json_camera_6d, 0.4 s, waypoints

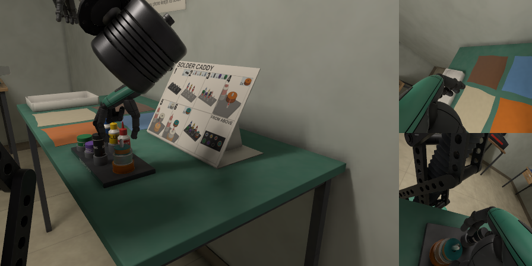R -202 5 721, -1 95 32, -98 6 -20, 52, tips 15 13 125, 24 80 126, 6 80 125, -10 40 66, -21 39 59. L -464 -398 997, 1 95 31, -4 31 -95, 96, tips 15 12 123, 21 -106 124, 4 -106 125, -13 -107 122, -28 -104 102. Base. Camera 334, 0 -95 -30
{"right": {"position": [-0.202, 0.005, 0.721], "rotation": [0.212, 0.310, -0.927, -0.977, 0.062, -0.203], "gripper": 0.052, "thumb": [0.015, 0.013, 0.125], "index": [0.024, 0.080, 0.126], "middle": [0.006, 0.080, 0.125], "ring": [-0.010, 0.040, 0.066], "little": [-0.021, 0.039, 0.059]}, "left": {"position": [-0.464, -0.398, 0.997], "rotation": [0.999, 0.006, -0.036, -0.036, 0.310, -0.950], "gripper": 0.096, "thumb": [0.015, 0.012, 0.123], "index": [0.021, -0.106, 0.124], "middle": [0.004, -0.106, 0.125], "ring": [-0.013, -0.107, 0.122], "little": [-0.028, -0.104, 0.102]}, "base": [0.000, 0.000, 0.000]}

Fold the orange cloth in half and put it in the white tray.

{"right": {"position": [-0.203, -0.053, 0.725], "rotation": [0.000, 0.312, -0.950, -1.000, -0.003, -0.001], "gripper": 0.051, "thumb": [0.015, 0.014, 0.125], "index": [0.024, 0.080, 0.126], "middle": [0.006, 0.080, 0.125], "ring": [-0.010, 0.040, 0.066], "little": [-0.021, 0.039, 0.059]}, "left": {"position": [-0.475, -0.360, 0.990], "rotation": [0.998, 0.001, -0.069, -0.066, 0.306, -0.950], "gripper": 0.096, "thumb": [0.015, 0.012, 0.123], "index": [0.021, -0.106, 0.124], "middle": [0.004, -0.106, 0.125], "ring": [-0.013, -0.107, 0.122], "little": [-0.028, -0.104, 0.102]}, "base": [0.000, 0.000, 0.000]}
